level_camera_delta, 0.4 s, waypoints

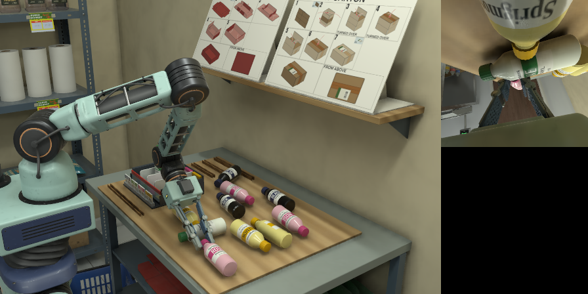R -53 685 1145, 40 62 -68, 86 0 51, 25. Base. Camera 726, 0 34 94, 100 1 0

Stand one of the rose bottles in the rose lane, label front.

R520460520541529491475 B500500500
